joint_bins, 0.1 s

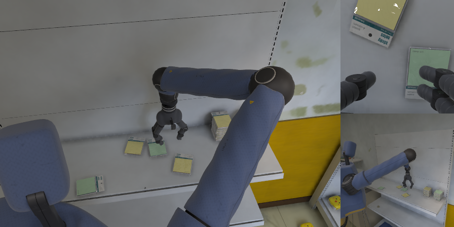R joints 117 16 -118 102 -66 20 53, 745 6 66, 1 -1 -100, -52 86 -1, 63, tips 0 -44 176, 15 42 178, -15 42 178. Torso joints 878. Base. Camera -138 -337 1082, 69 27 -67, 35 -94 -1

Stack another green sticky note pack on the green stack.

126 125 130 130 128 125 134 107 128 128 128 128 128 128 128 128 128 128 128 128 128
